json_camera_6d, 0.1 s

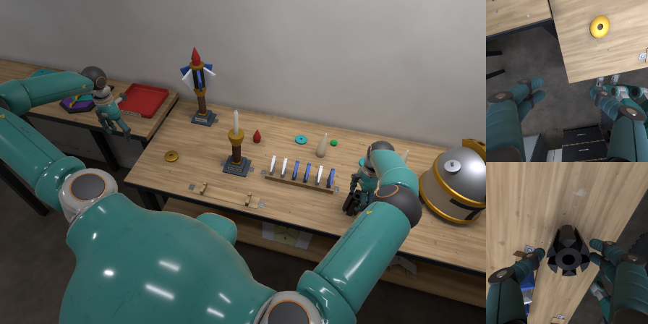R 401 126 1030, -1 65 76, 7 76 -65, 68, tips 0 -43 146, 12 42 147, -12 42 147. L -451 -105 1066, 0 63 77, 85 41 -34, 68, tips 0 43 146, 12 -42 147, -12 -42 147. Base. Camera 948, 0 -64 -77
{"right": {"position": [0.401, 0.126, 1.030], "rotation": [0.997, -0.051, 0.053, 0.073, 0.757, -0.649], "gripper": 0.068, "thumb": [0.000, -0.043, 0.146], "index": [0.012, 0.042, 0.147], "middle": [-0.012, 0.042, 0.147]}, "left": {"position": [-0.451, -0.105, 1.066], "rotation": [0.531, -0.657, 0.535, 0.847, 0.410, -0.338], "gripper": 0.068, "thumb": [0.000, 0.043, 0.146], "index": [0.012, -0.042, 0.147], "middle": [-0.012, -0.042, 0.147]}, "base": [0.000, 0.000, 0.000]}

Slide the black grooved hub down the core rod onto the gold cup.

{"right": {"position": [0.401, 0.125, 1.030], "rotation": [0.997, -0.052, 0.051, 0.073, 0.758, -0.648], "gripper": 0.065, "thumb": [0.000, -0.040, 0.146], "index": [0.012, 0.040, 0.147], "middle": [-0.012, 0.039, 0.147]}, "left": {"position": [-0.451, -0.105, 1.067], "rotation": [0.531, -0.657, 0.535, 0.847, 0.409, -0.338], "gripper": 0.068, "thumb": [0.000, 0.043, 0.146], "index": [0.012, -0.042, 0.147], "middle": [-0.012, -0.042, 0.147]}, "base": [0.000, 0.000, 0.000]}
